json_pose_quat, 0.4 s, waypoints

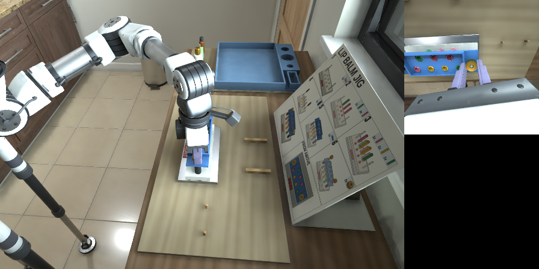R 662 -264 104, 0 1 -100, -31 -95 -1, 25. Camera 509 -676 612, 27 66 -70, 92 -40 -3
{"arm": {"position": [0.662, -0.264, 0.104], "rotation": [0.004, -0.988, 0.156, 0.002], "gripper": 0.025}}

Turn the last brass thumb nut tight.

{"arm": {"position": [0.662, -0.265, 0.104], "rotation": [-0.001, -0.827, 0.562, 0.002], "gripper": 0.019}}
